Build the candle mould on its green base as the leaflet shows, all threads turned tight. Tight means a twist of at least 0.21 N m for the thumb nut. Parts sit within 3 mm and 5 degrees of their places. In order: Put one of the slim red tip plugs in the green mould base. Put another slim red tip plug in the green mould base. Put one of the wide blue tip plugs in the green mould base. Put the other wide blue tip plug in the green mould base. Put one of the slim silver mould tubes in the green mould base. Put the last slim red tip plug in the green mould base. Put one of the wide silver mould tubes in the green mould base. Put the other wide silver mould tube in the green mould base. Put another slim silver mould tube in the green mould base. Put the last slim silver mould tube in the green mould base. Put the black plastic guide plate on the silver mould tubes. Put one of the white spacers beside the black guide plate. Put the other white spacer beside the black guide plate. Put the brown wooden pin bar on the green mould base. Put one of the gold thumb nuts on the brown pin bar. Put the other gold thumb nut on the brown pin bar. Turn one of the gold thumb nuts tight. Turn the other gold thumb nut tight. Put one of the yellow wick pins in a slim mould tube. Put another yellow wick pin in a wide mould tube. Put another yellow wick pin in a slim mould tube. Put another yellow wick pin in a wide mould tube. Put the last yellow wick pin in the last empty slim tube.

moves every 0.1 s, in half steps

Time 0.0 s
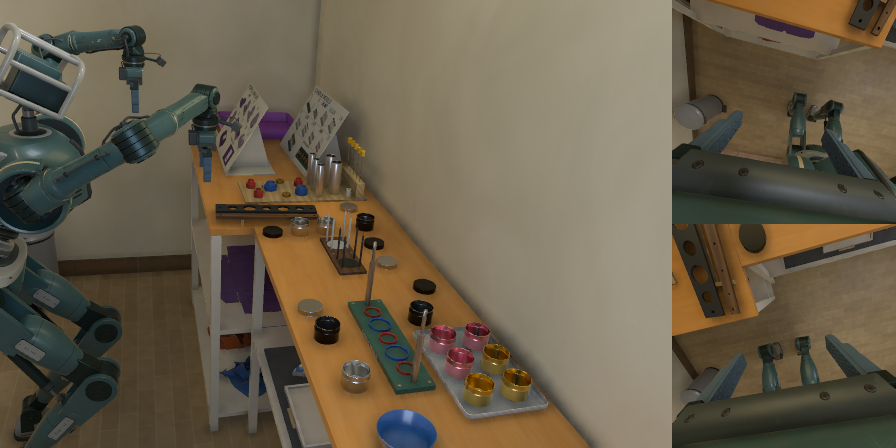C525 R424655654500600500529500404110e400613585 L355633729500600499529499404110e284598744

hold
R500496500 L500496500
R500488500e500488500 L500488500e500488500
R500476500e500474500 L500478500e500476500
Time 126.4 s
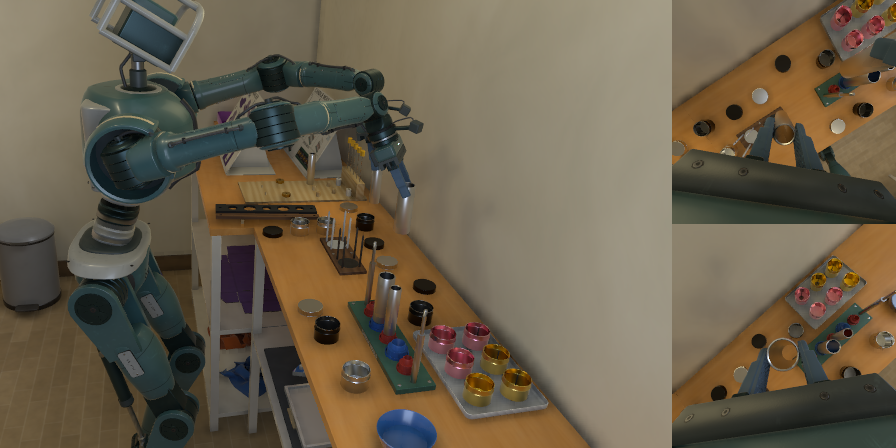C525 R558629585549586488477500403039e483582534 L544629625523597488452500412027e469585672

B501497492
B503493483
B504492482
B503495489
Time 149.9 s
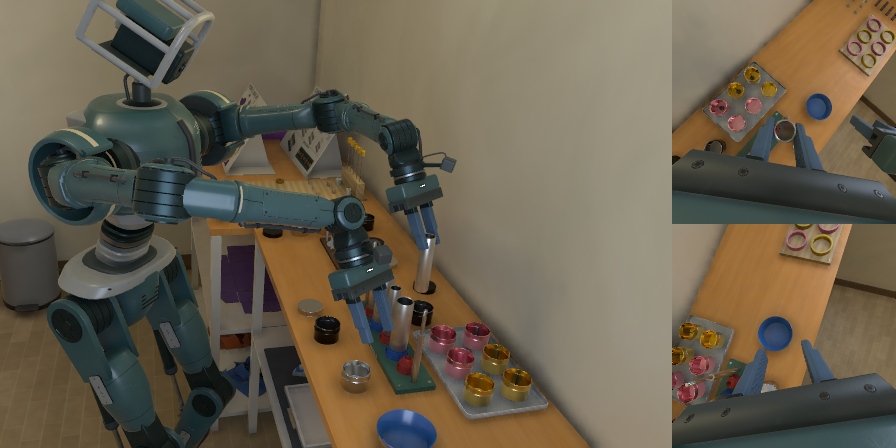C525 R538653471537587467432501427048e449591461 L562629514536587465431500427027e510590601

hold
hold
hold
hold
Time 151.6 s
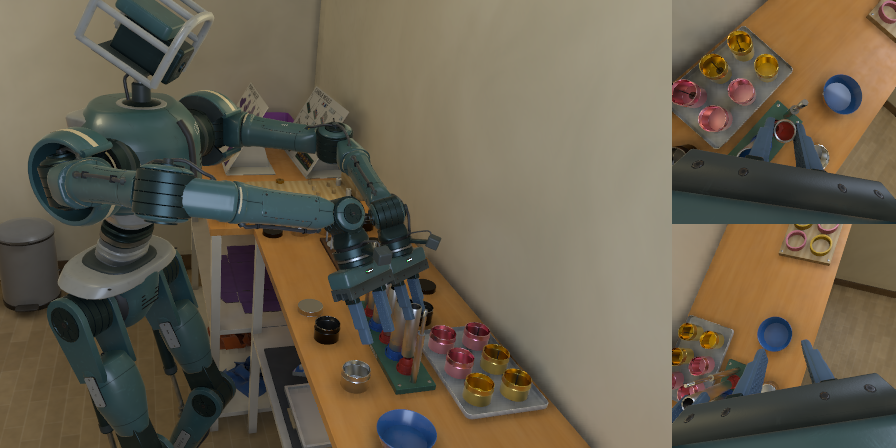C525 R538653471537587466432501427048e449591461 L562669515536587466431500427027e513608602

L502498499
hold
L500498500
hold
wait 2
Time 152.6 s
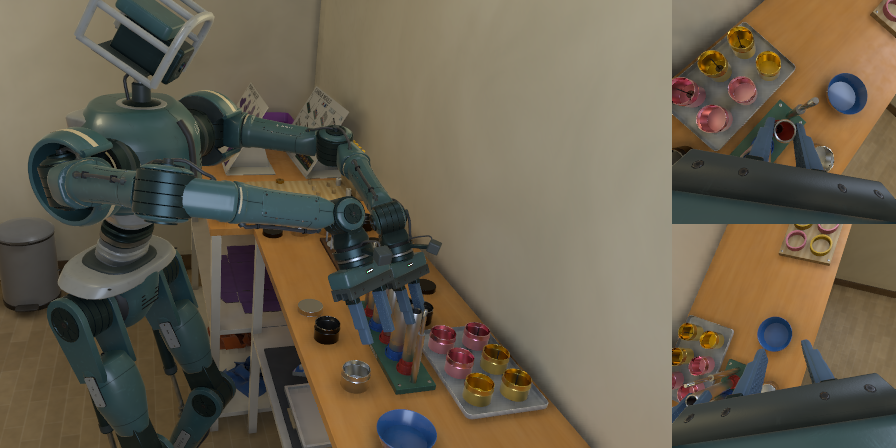C525 R538653471537587466432501427048e449591461 L563673516535587465431499427027e513611602

L499516498
hold
hold
hold
L500502500
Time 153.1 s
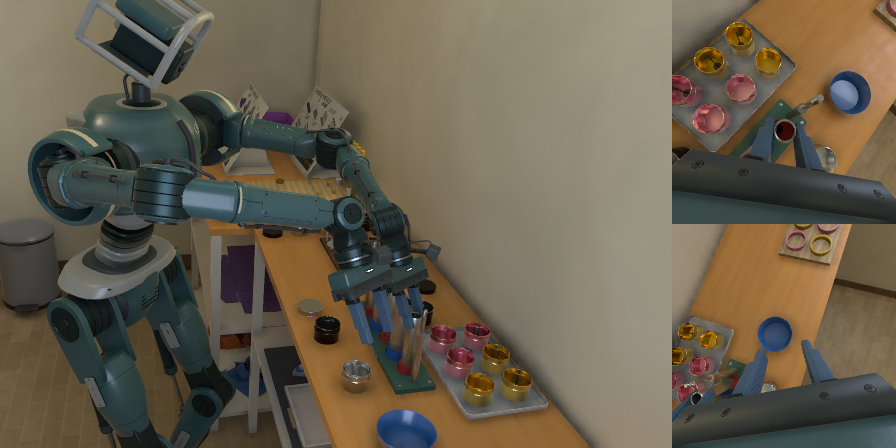C525 R538652471537587466432501427048e449591461 L563675516536587465431499427027e513612602

L500502500500500500510
L500502500500500500509
hold
hold
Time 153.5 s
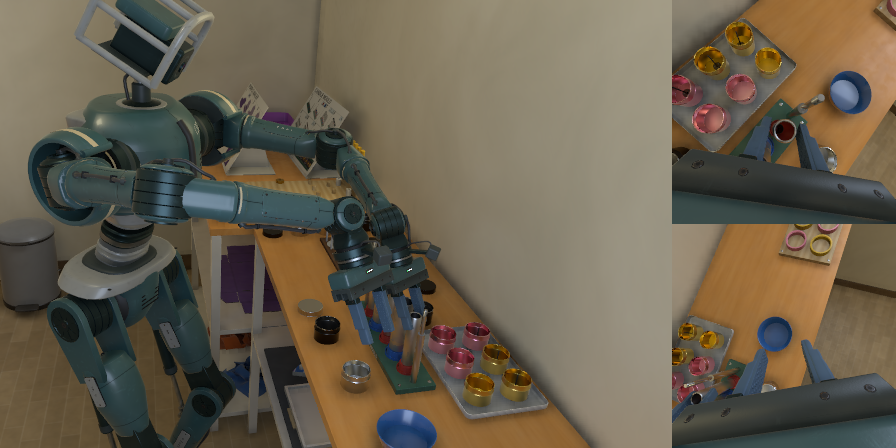C525 R538653471537587466432501427048e449591461 L563676516536587465431499427036e513612602

R492494509501494502522 L500484500
R481486525501486504500e496496495 L501456502e502472506
R469474542502478506500e479480486 L497442524503498503500e503460522
R459466554504470505500 L492446559508492512500e506460542
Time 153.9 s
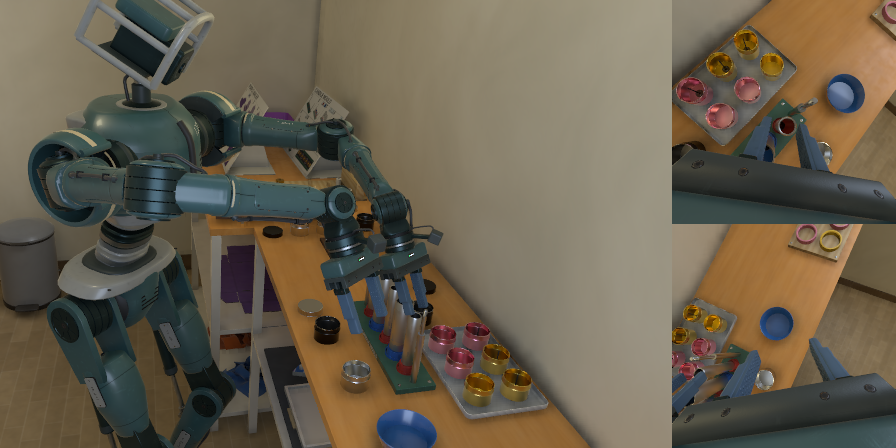C525 R532648477538588472442500419070e447589459 L562666520534588467432499426036e514607604

R455464561504466507500 L491460587512486517500
R454466564503464509500 L490476604513484519500
R453464562503464509500 L488482609513484521532
R453464562503466509500 L486484610515486520500
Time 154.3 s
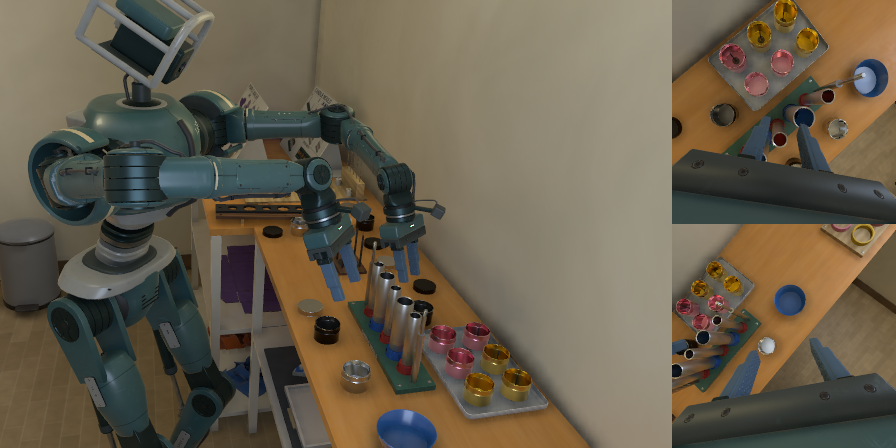C525 R522640491539591485467499406070e441584455 L560660542524595479442497419043e514602619

R453464562503466508500 L486482610515486520500e493482563
R451464562503464509500 L488484609516484522500e490480558
R456466557503468509500 L488484611516484522500
R463474548503474508500 L486482610516484522500
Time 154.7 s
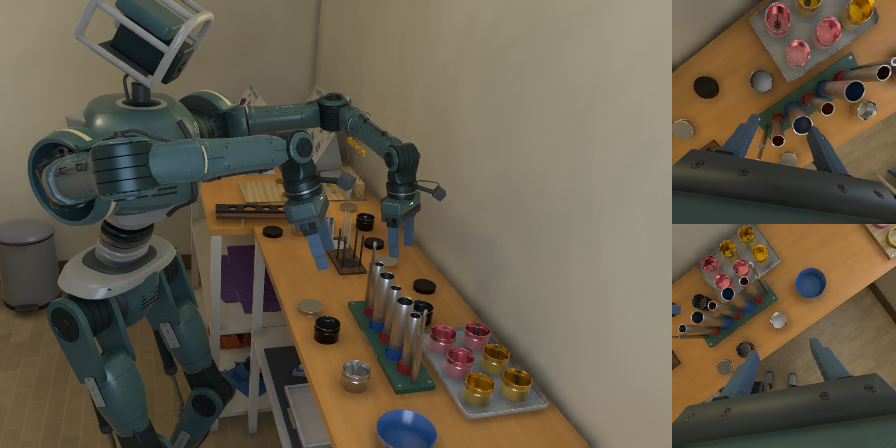C525 R511633504535593496491499400070e437580455 L556657567510599492452498412068e512598633

R477482533503482503500 L487482601514484518500
R490492514503492501500 L490486583513488515500
L493492555510492511500
L497498524
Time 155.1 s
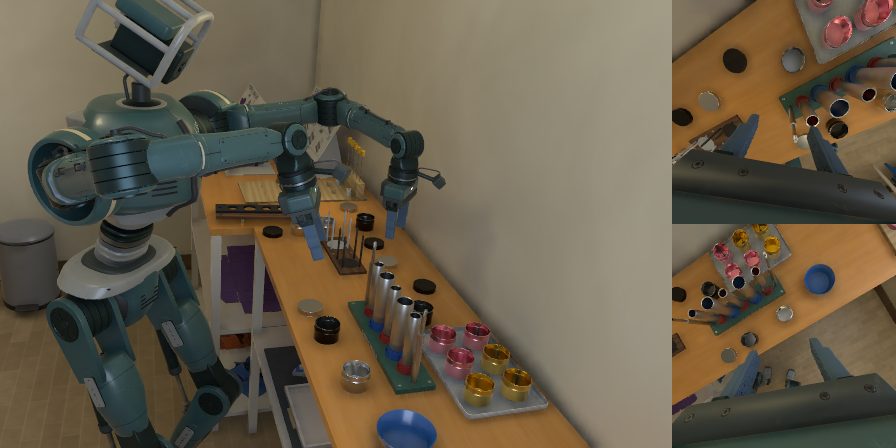C525 R509631507535594499497500400070e437579454 L554654582500600500459500409068e509597642

hold
L500500500
hold
B496502505
B486505519
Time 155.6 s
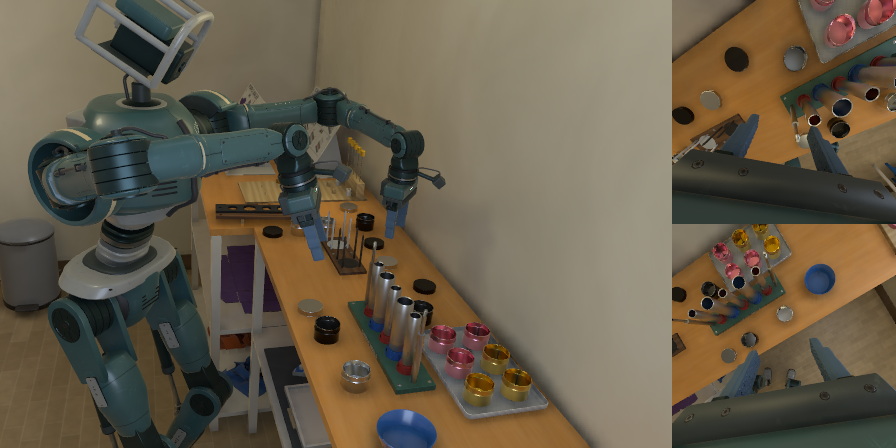C525 R509632508534594500498500400070e437579455 L554654583500600501459500409068e508597643

B475509533
B471510538
B478508529
B489504514
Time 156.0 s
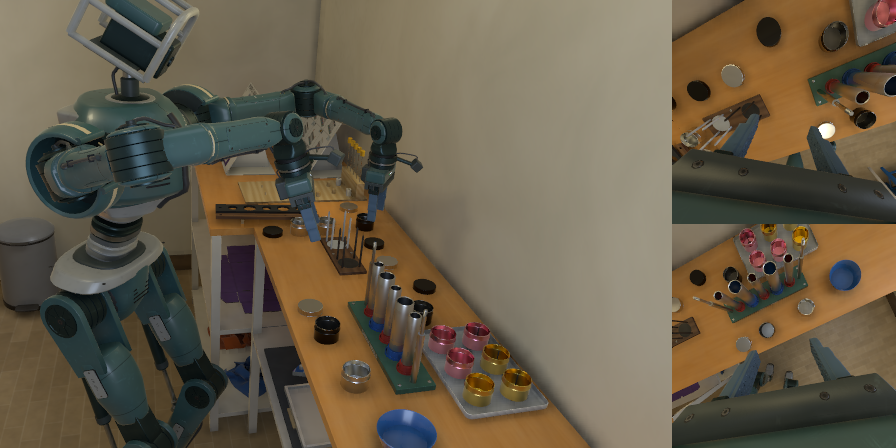C525 R505631527535594502508500400070e439579467 L542654607500600500469500405068e492597661

B490504514
B482509527
B474513537
B476512533
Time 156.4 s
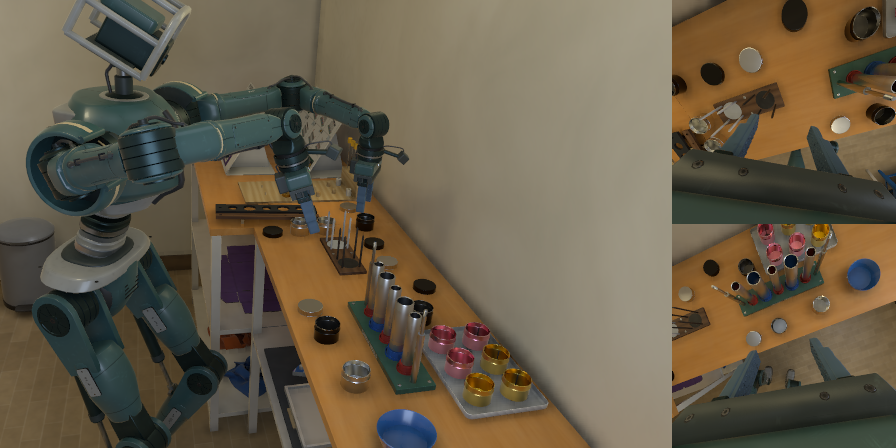C525 R503631540534594505515500401070e441579476 L534654622500600500476500403068e479597673

B487506517
B491505513
L506502492 B485509523
B476514535
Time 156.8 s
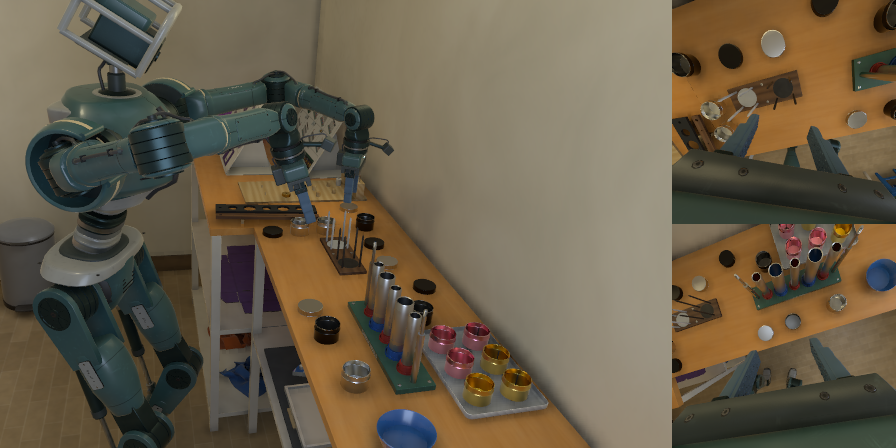C525 R501632551533594508521501402070e442579484 L526654635500600501482501402068e467597683

B476514535
B485509522
B492506513
B489509518
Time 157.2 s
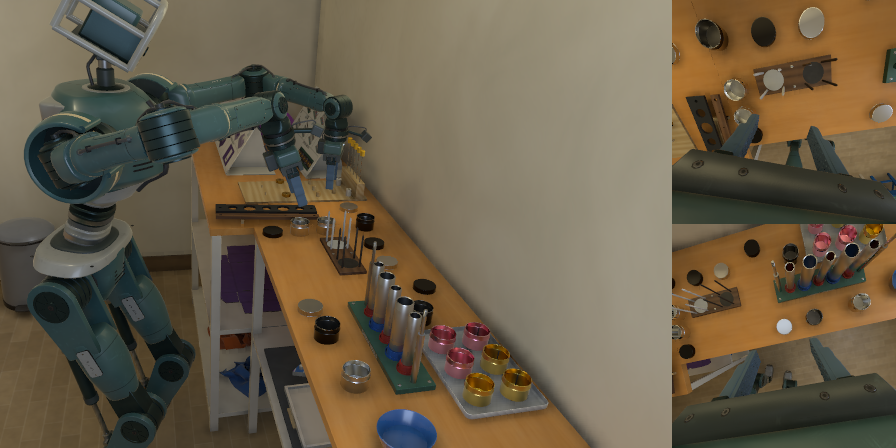C525 R495631567533594510529500404070e443579495 L514654653500600500490500401068e453597696

B481515531
B477517536
B482514529
B491507515
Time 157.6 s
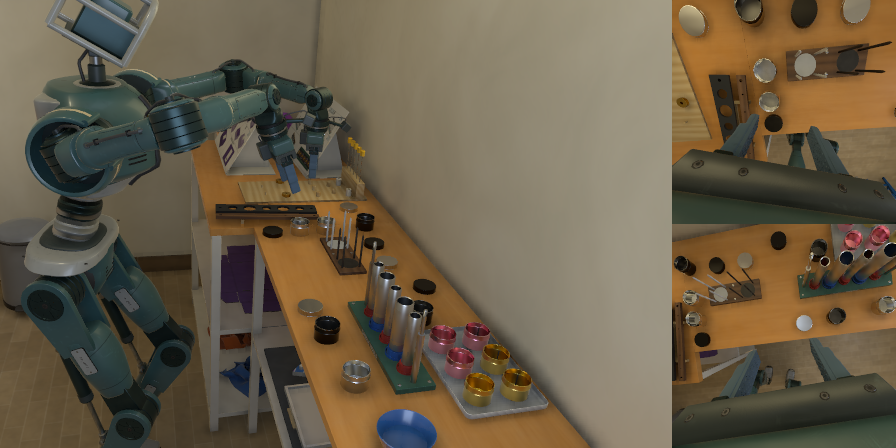C525 R488631587532594513538500407070e444579509 L500654674500600500499500400068e435597709

B493506512
B487512522
B481518533
B481518533
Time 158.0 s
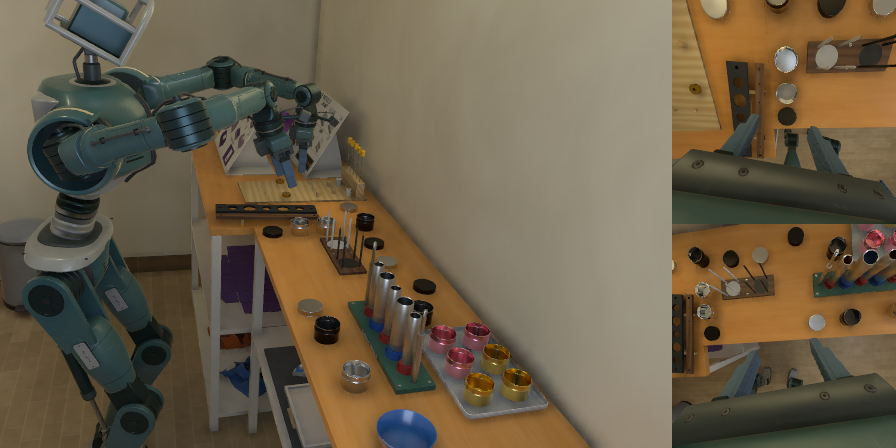C525 R484631598531594515544500410070e444579518 L490654686500600500506500400068e422597718

B487513523
B494506511
B494507512
B488514523
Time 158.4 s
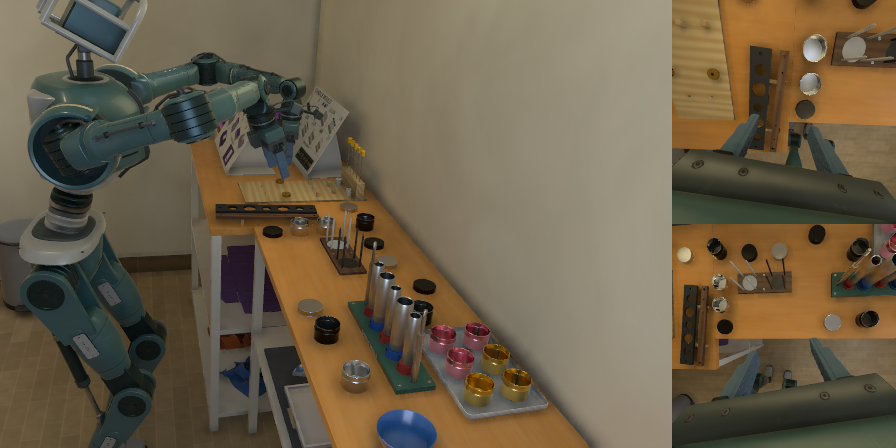C525 R480632609530594517549500413070e444579527 L480654697500600501511501401068e410597726

B483520532
B483519532
B488514522
B495505508
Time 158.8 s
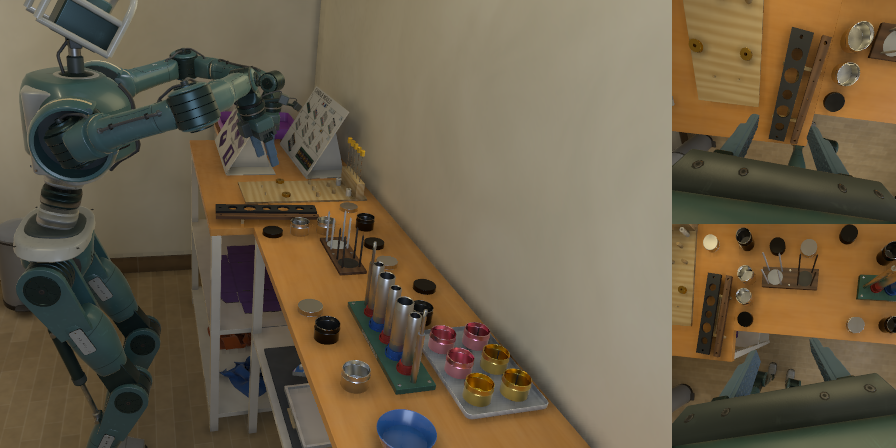C525 R470631627529594519556500417070e443579542 L463654715500600500520500402068e392597736

hold
hold
hold
hold
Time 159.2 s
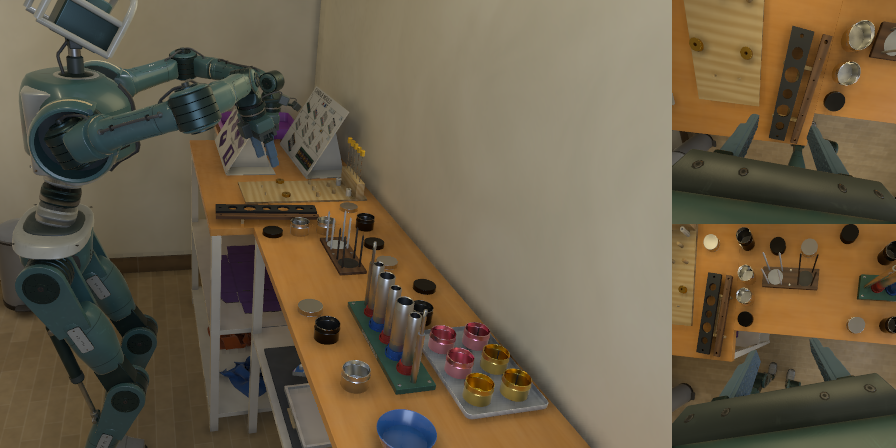C525 R471631627528594520556500417070e443579542 L464654714500600500520500402068e392597736

hold
hold
L501524497
L501552497
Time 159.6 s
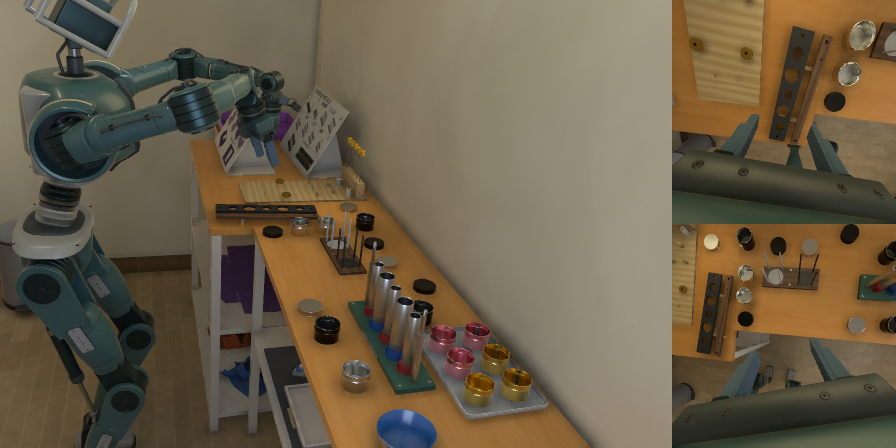C525 R471631627528594520556500417070e443579542 L464656714500600500520500402068e392598736

L501578497
L503590495
L504596492e513536494
L504596494e514534491
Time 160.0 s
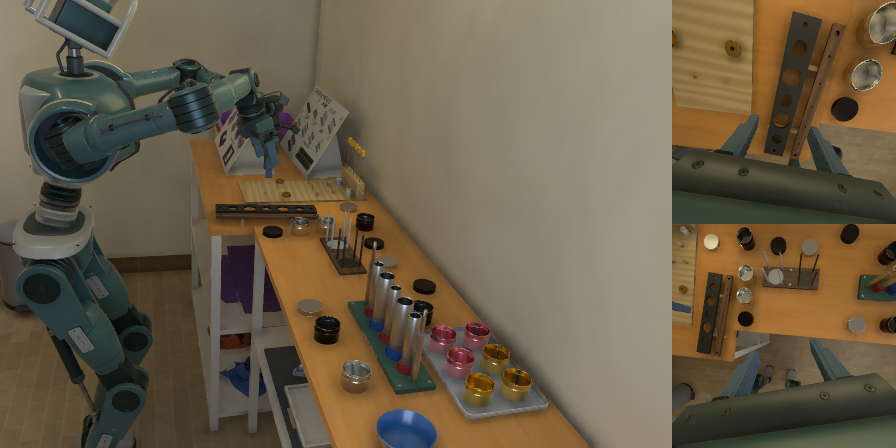C525 R471631627528594520556500417070e443579542 L464675713500600500520500402068e394606736

L503596497e515538489
L503594495
L503578495
L501560496
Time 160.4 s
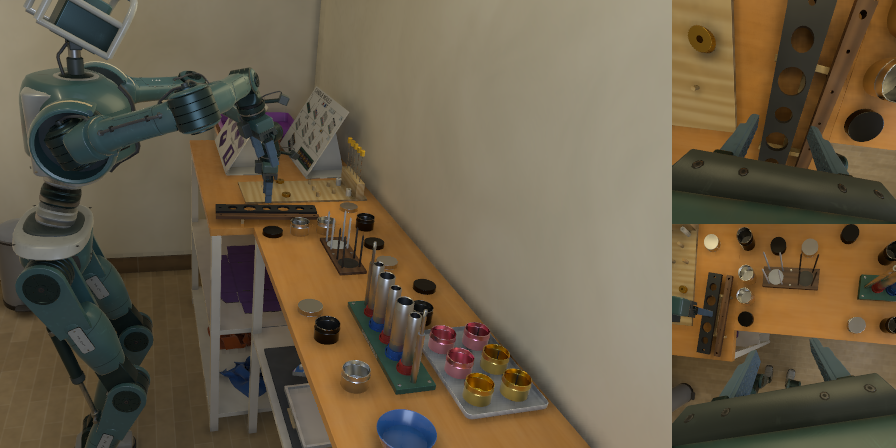C525 R471631627528594520556500417070e443580542 L465695712500600500520501402068e398615733

L502532499
L500510500
hold
hold
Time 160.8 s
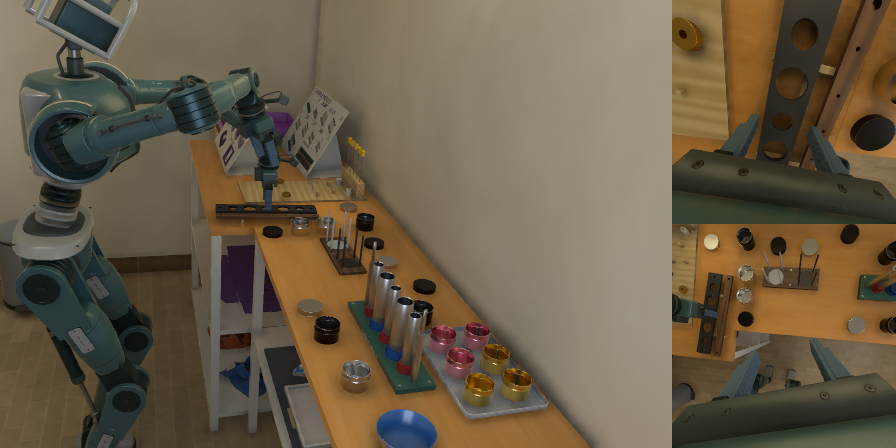C525 R471631627529594520556500417070e443580542 L465699712500600501520501402068e398617732

L499522503497500499500
L497540505
L497532503498500501500
hold
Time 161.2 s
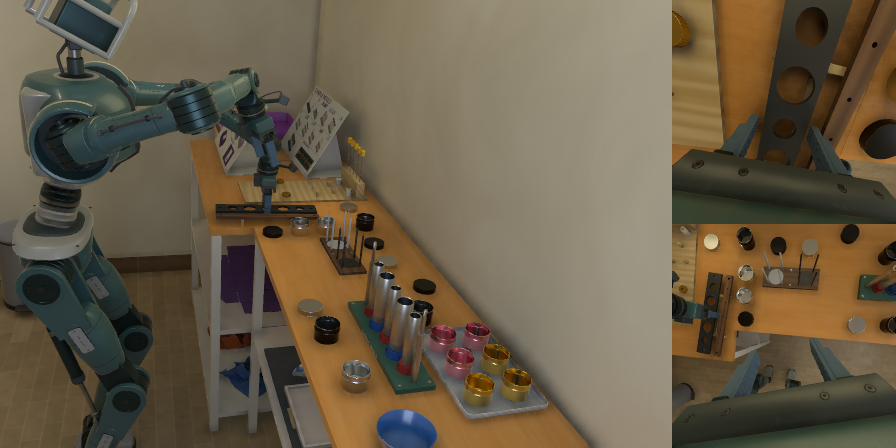C525 R471631627528594519556500417070e443580542 L465705712500600499521499402068e398620732

hold
L500498500500500500460
L500500500500500500460
L500500500500500500460
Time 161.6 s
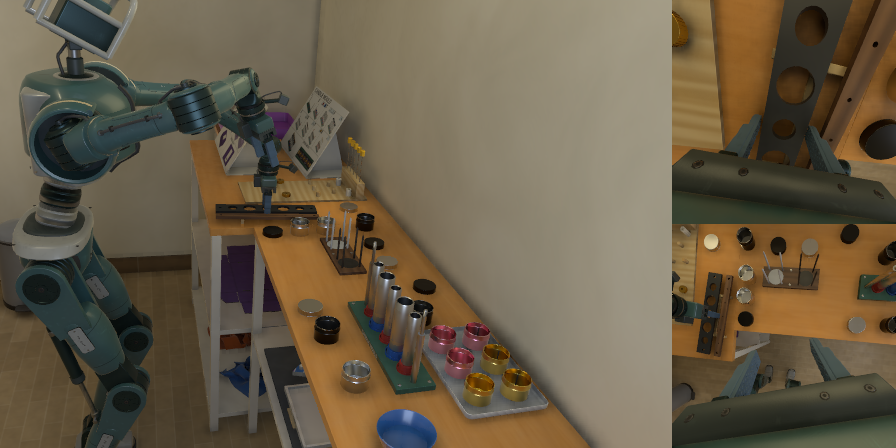C525 R471631627528594520556500417070e443580542 L465705712500600499520499402057e398620732

L500500500500500500460
L500500500500500500490
L500500500500500500490
L500496500500500500490
L500472500
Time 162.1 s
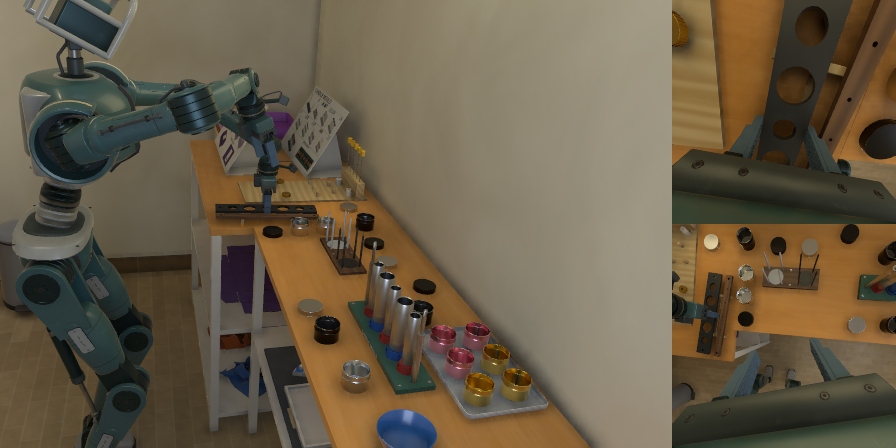C525 R471631627528594520556500417070e443580542 L464704712500600499520499402055e398620732

L503446497500502500500e496470508
L510430484500512500500e504462501
L518426471500522500500e514462491
L525430460500530500500e522468484
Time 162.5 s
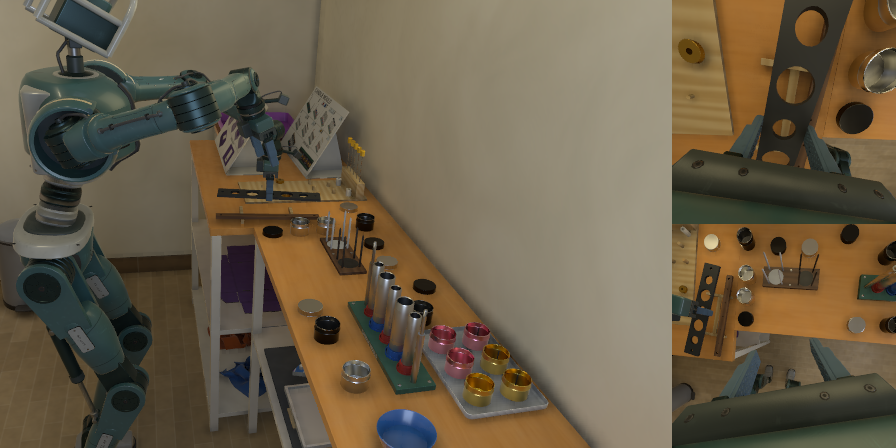C525 R471631627528594519556500417070e443579542 L468689708500600499509499400055e399613732

L527440453500534500500
L527444453503534501500
L529440455502534499500
L529442453500534500500
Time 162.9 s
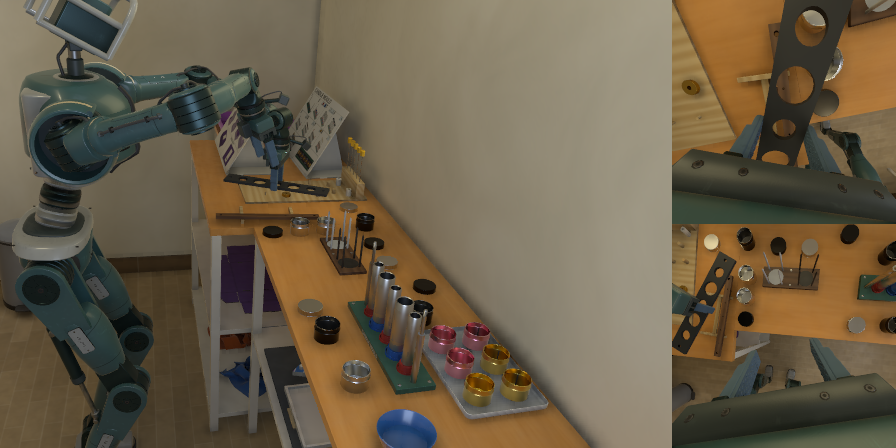C525 R471631627529594520556500417070e443580542 L474676697500600500482500402055e405608726

L529444453500534500500
L529444453500536500500
L529444453500534500500
L529444453500534500500
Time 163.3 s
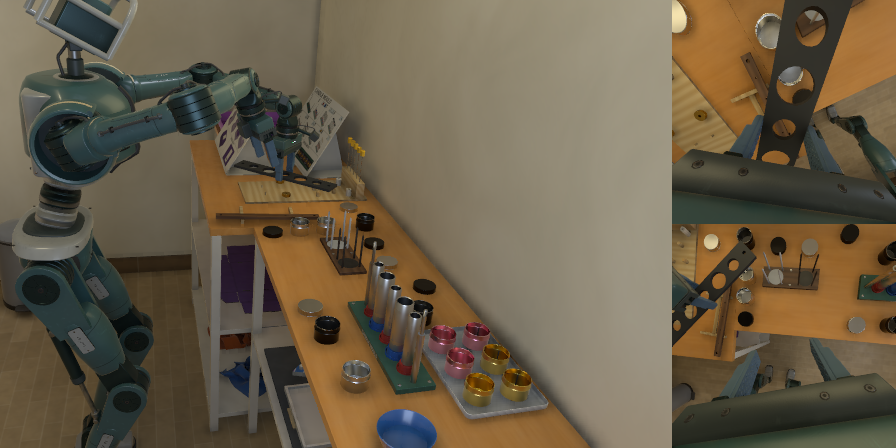C525 R471631627528594519556500417070e443580542 L480664687500600500456500410055e411603718

L527444455500534500500e524474458
L524452463500528500500e521474461
L518464471500522500500
L510482484
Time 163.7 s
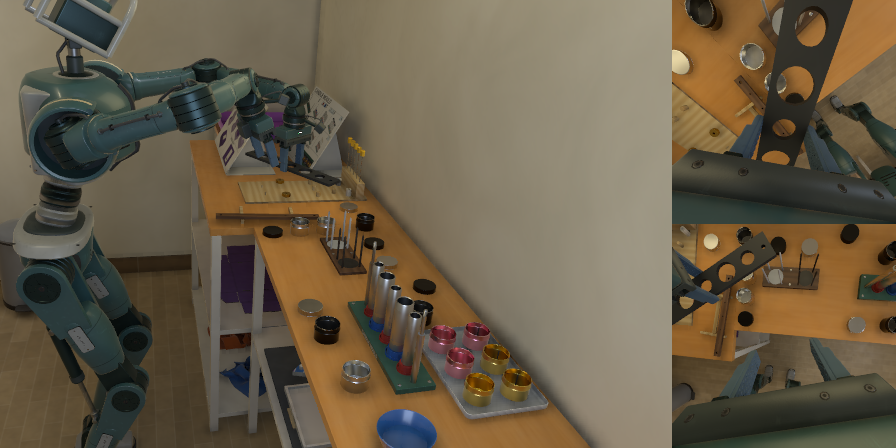C525 R471631627528594519556500417070e443579542 L485654679500600500439500421055e416599710

hold
L500498500499500498500
hold
hold
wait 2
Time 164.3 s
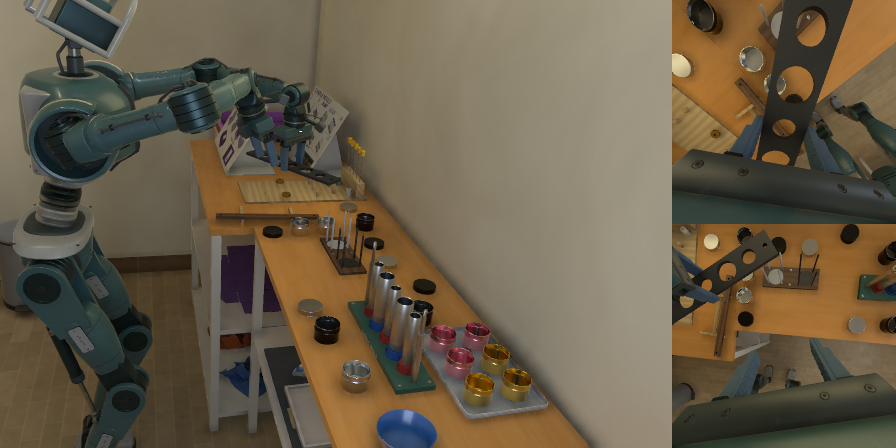C525 R471631627528594520556500417070e443579542 L485654679500600500439500421055e416598710

L500502500
hold
L500502500
hold
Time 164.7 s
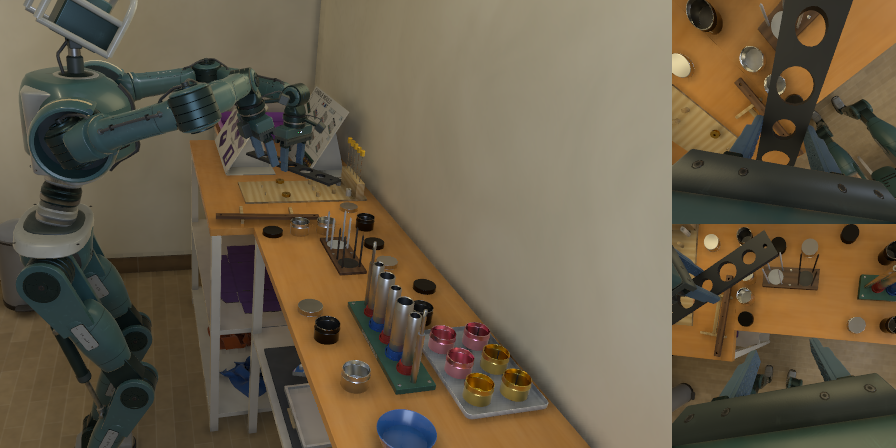C525 R471631627528594520556500417070e443579542 L485654679500600500439500421055e416599710

hold
hold
B502497496
B508491486
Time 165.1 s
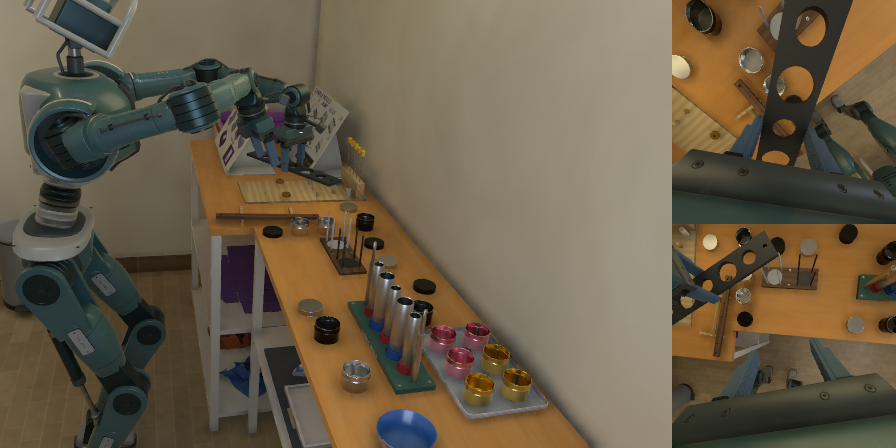C525 R471631625529594519555500417070e443579541 L486654677501600499438500421055e417599709

B514483474
B517479467
L503500497503500501500 B516480470
B511487480
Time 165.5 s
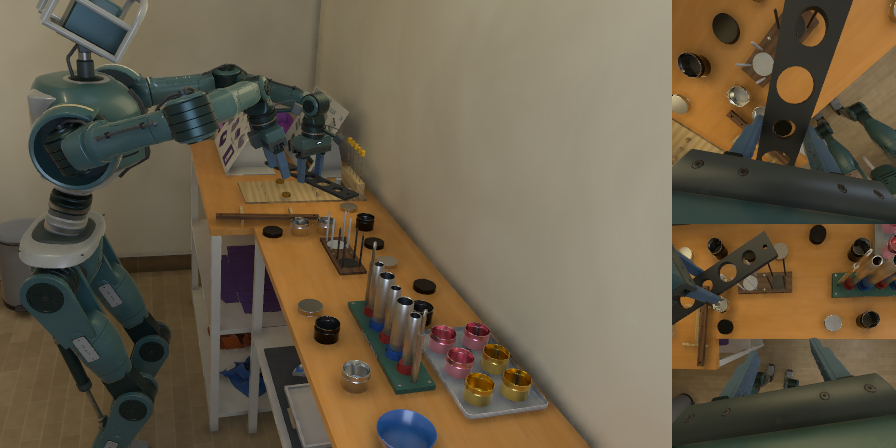C525 R481632607530594517548500412070e444579527 L500655657500600500431500427055e433599696

B506494490
B507493488
B514486476
B520480467
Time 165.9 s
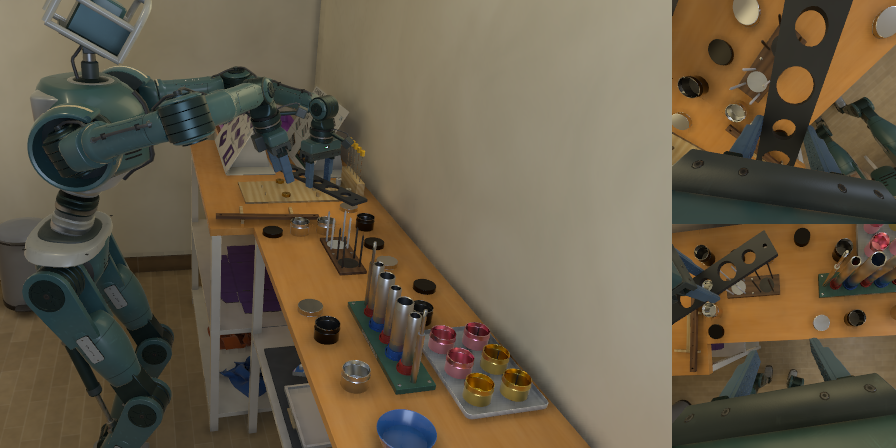C525 R485631597531594515543500410070e445579519 L507654646500600500428500431055e442599689

B519481468
B513487478
B507494489
L496496506 B510492485
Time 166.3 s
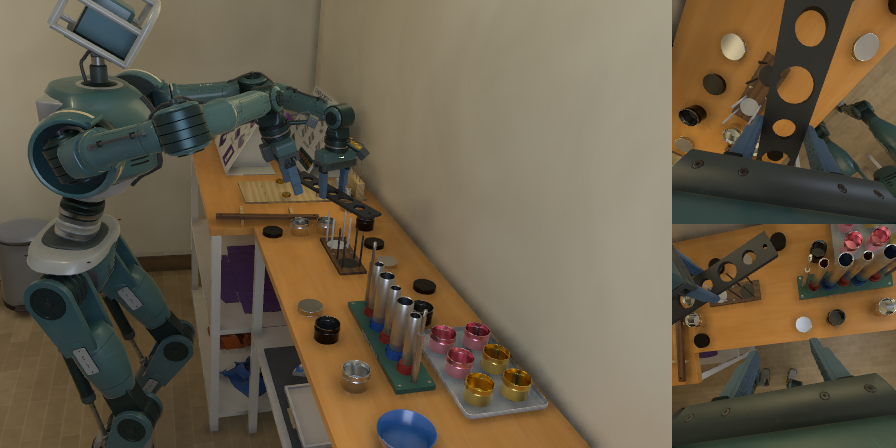C525 R491631584532594513537500407070e445579507 L516654632500600500423500436055e455599676

B518486472
B523481464
B521484470
B511491484
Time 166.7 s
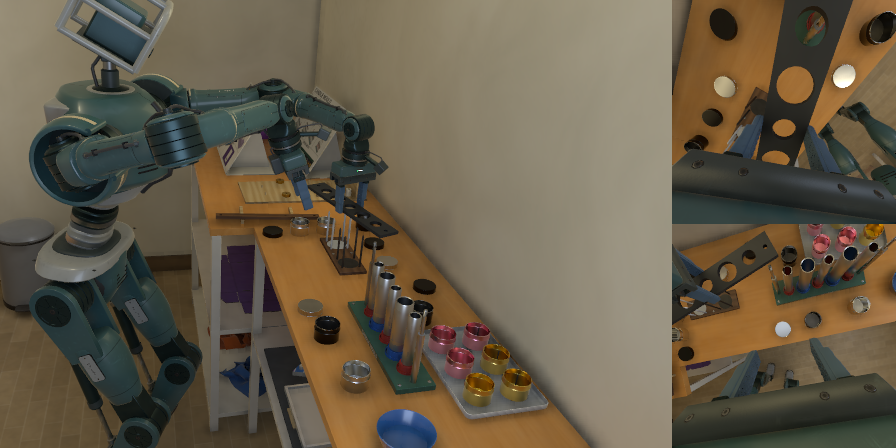C525 R499632564533594510528501404070e445579494 L528655610500600501418500443055e470599661

B509494487
B516490477
B524484465
B525483464
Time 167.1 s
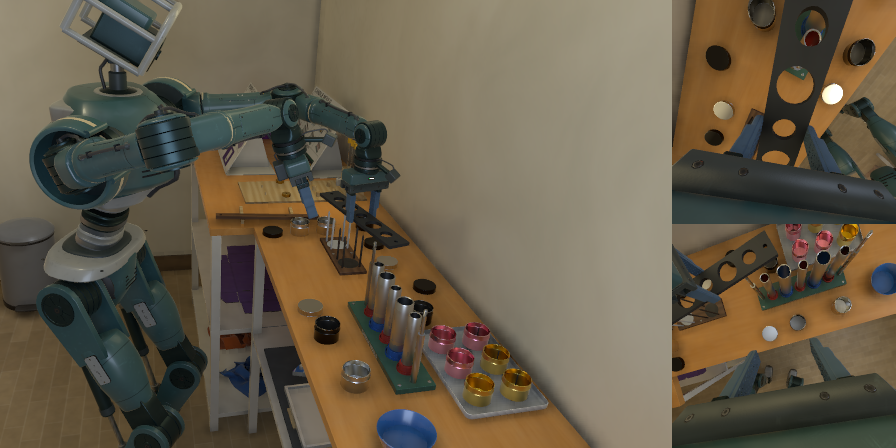C525 R503631550534594507520500402070e445579484 L536655593500600500413500450055e481599650

B516490478
B509495488
B514493481
B524488468
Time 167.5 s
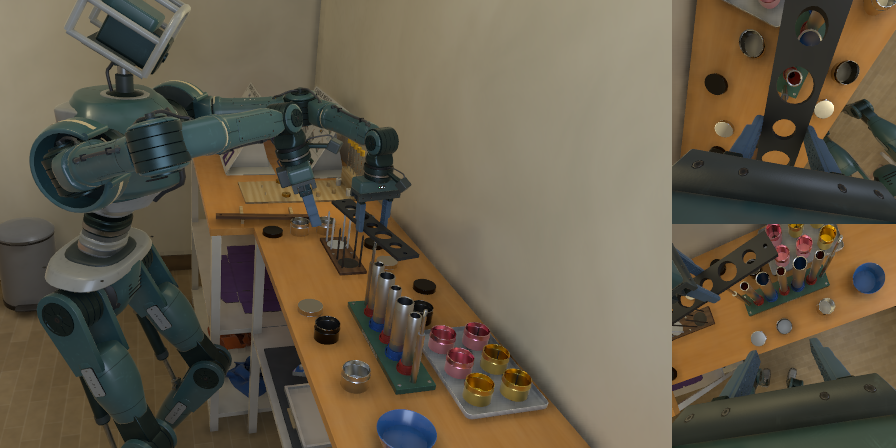C525 R505630539535594505514500401070e444579475 L541654580501600499410500455055e491599638

B527485464
B521489473
B511495486
B512496484
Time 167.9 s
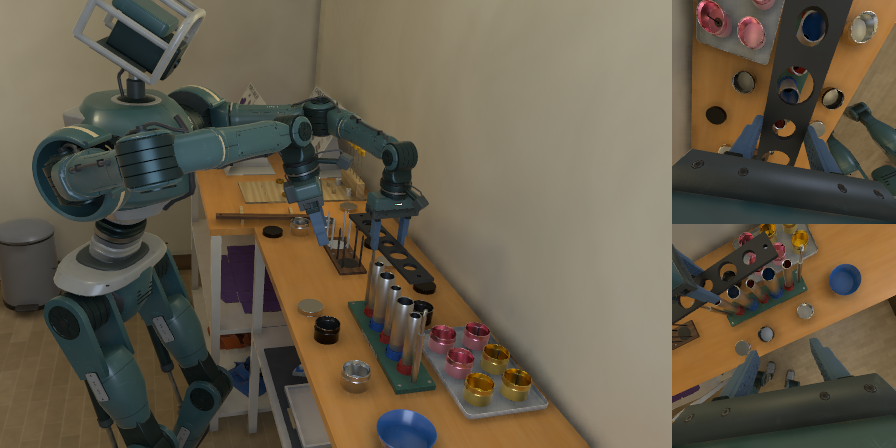C525 R510631524534594503507500400070e443579465 L548654562500600500407500462055e504599623

B522492471
B529488463
B525490469
B512495485
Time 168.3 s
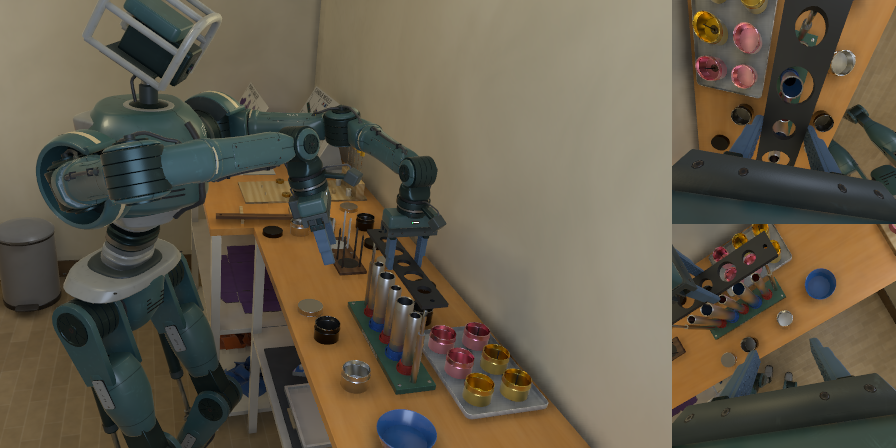C525 R514632505534594500497501400070e441579454 L556655539500600501404500471055e516599606

hold
hold
hold
hold
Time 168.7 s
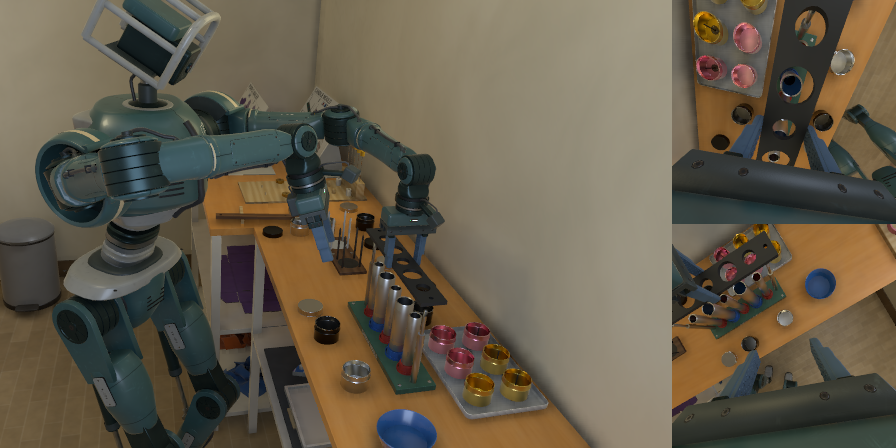C525 R513631506534594499498500400070e441579454 L555655541500600500404500471055e517599606

hold
hold
hold
hold
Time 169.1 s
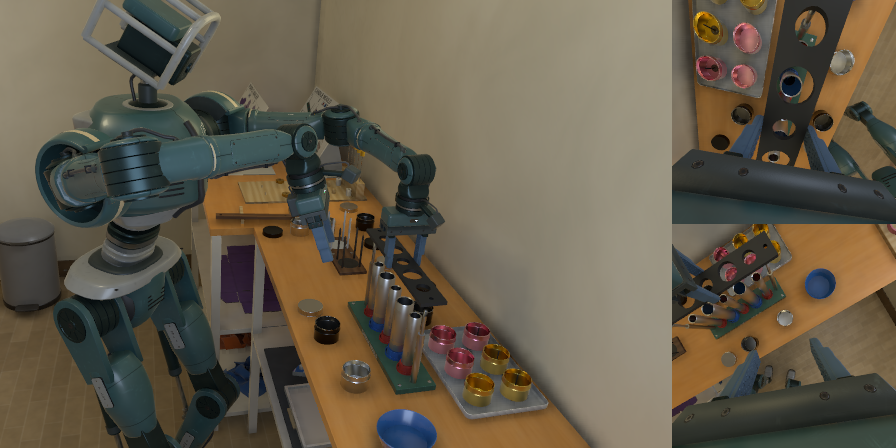C525 R513631506535594499498500400070e441579454 L555655541500600500404500471055e517599605

R496500506 L494516506
R490500509 L487530513501500502500
R492500509 L491522511
hold
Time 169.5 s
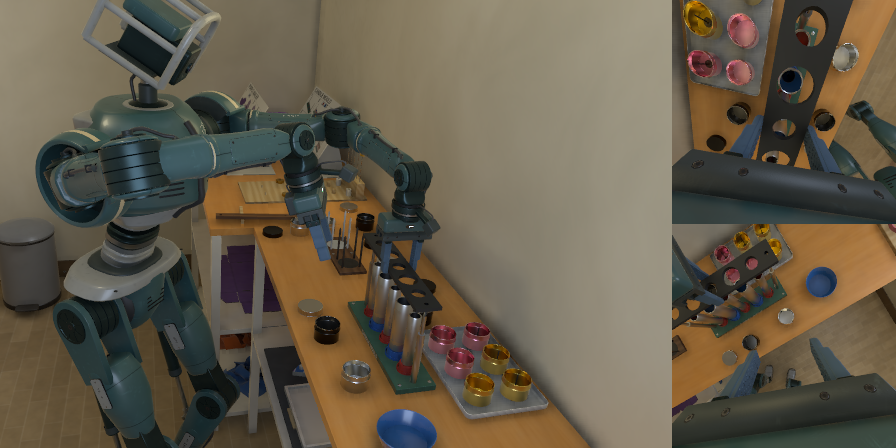C525 R512631508535594499498500400070e441579454 L553659543499600500404500471055e517601608

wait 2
L500500500
hold
L500502500
L503508503498500501500
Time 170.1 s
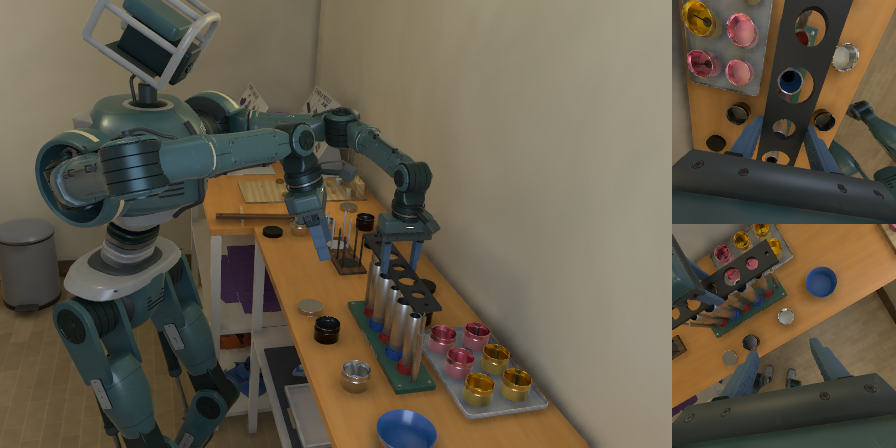C525 R512631508535594499498500400070e441579454 L553659542499600500404499471055e517601608

L503510503
hold
L500502500
L500510500
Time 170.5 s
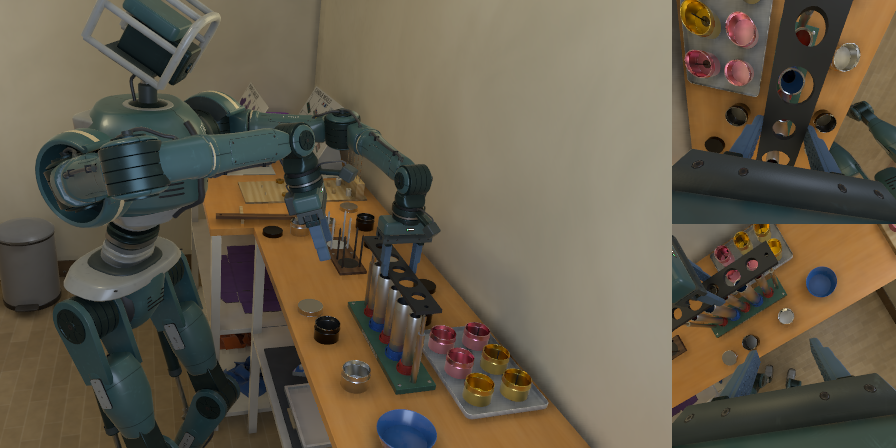C525 R512631508535594499498500400070e441579454 L554661543499600500404499471055e517602608

L501512502
hold
L500500500
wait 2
L500504500
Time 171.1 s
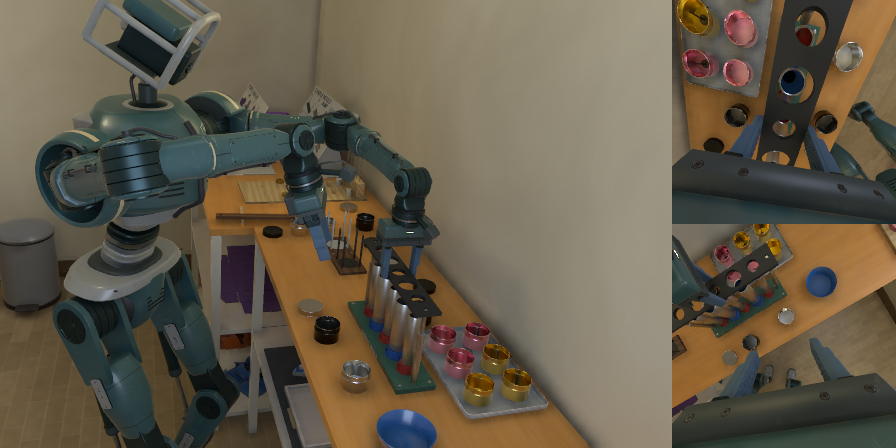C525 R512631508534594499498500400070e441579454 L554662543499600500404499471055e517603609

L500508500
L500514500500498500500
L500516500
L500510500
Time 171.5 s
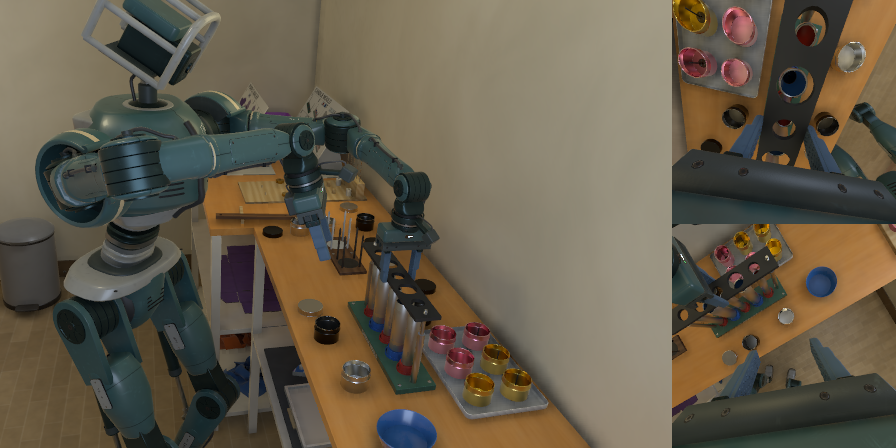C525 R512631508534594499498500400070e441579454 L554665543499600500405499470055e518604608

hold
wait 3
L498498501
hold
hold
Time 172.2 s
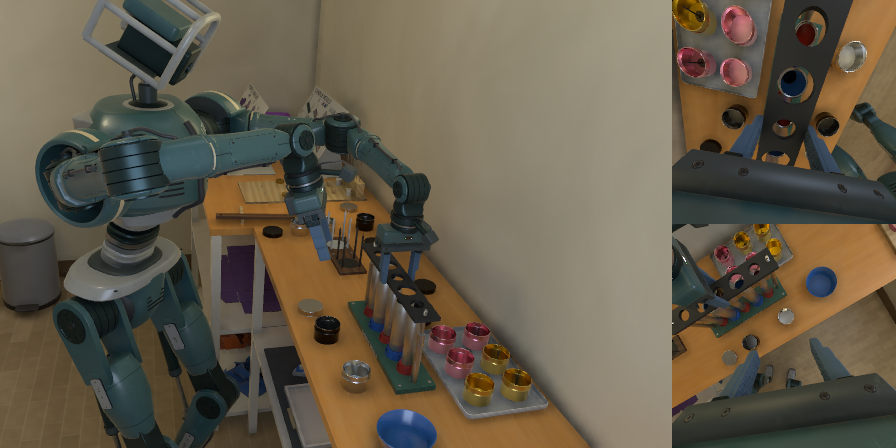C525 R512631508534594499498500400070e441579454 L554665543499600500405499470055e518604609

L500498500
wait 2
L500516500
L500532500
L500532500
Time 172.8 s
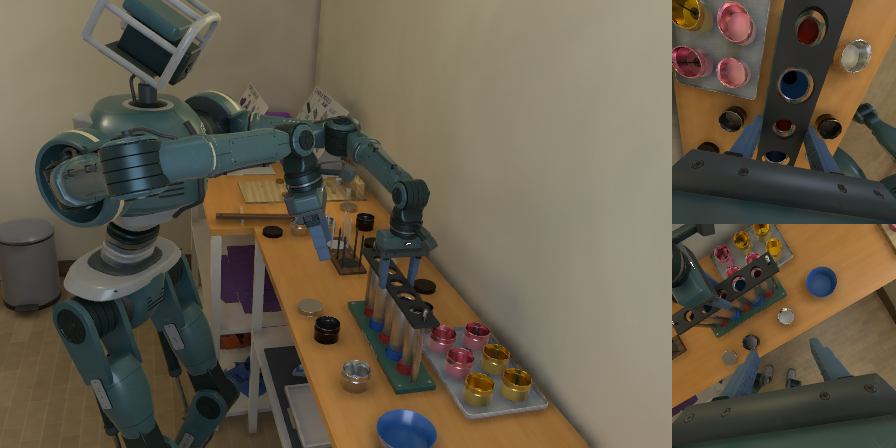C525 R512631508534594499498500400070e441579454 L554670543499600500405499470055e518606608

L500526500
L500524500
L498524501500502500500e499504498
L500516500
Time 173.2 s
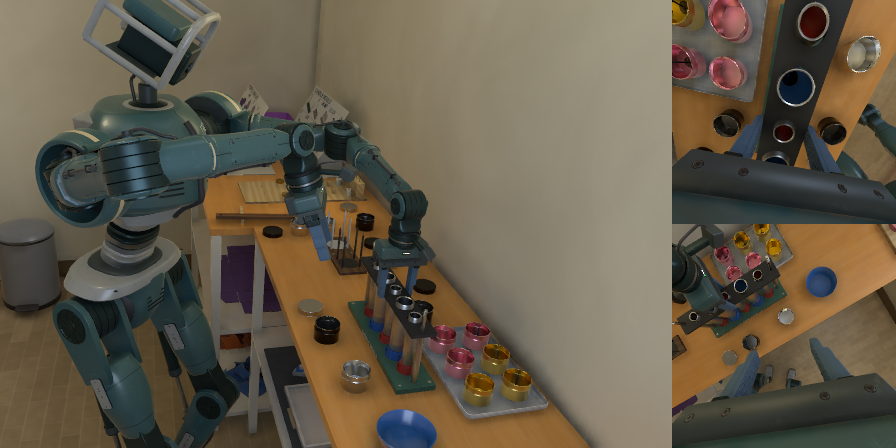C525 R512631508534594499498500400070e441579454 L554675543499600500404499471055e518608608

hold
hold
hold
L498502501500500500510
L498502501500500500509
